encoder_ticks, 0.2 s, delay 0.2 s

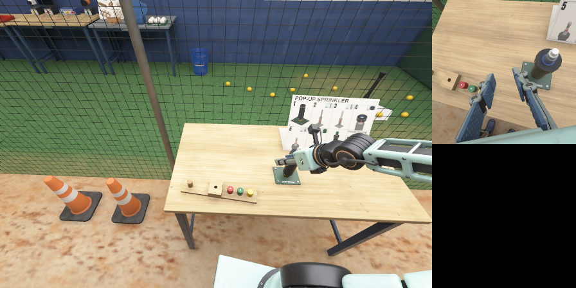R joints 84 47 77 137 105 -17 14, 467 -17 227, 48 32 -81, 57 -82 1, 38. Torso joints 442. Base. Camera -3 152 778, 66 14 -74, 21 -98 0
3007,2584,2926,3610,3240,1852,2203,38,442,0,0,2048

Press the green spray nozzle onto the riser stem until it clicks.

2898,2653,2797,3652,3063,1900,2195,38,443,0,0,2048
